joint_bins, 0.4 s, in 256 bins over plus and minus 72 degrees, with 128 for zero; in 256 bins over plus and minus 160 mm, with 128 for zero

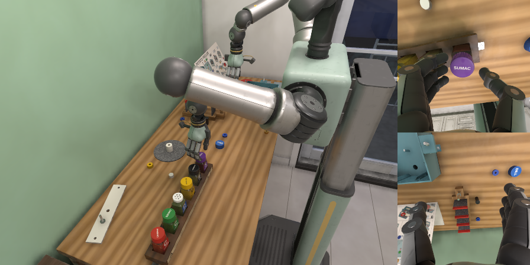R joints -19 129 23 131 -64 26 61, 400 -336 269, 1 0 -100, 0 100 0, 126, tips 0 -75 145, 23 74 147, 0 74 147, -23 74 147. L joints 116 22 -125 120 -57 9 -101, 429 100 132, -1 0 -100, -25 -97 0, 54, tips 0 36 145, 23 -34 147, 0 -35 147, -23 -34 146. Torso joints 788. Base. Camera 93 856 859, 33 -73 -60, -93 -37 -5

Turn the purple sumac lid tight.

128 128 128 128 128 128 128 255 128 128 128 128 128 128 128 128 128 128 128 128 122 131 135 127 120 126 209 108 128 128 128 128 128 128 128 128 128 128 128 128 127 128 128 128
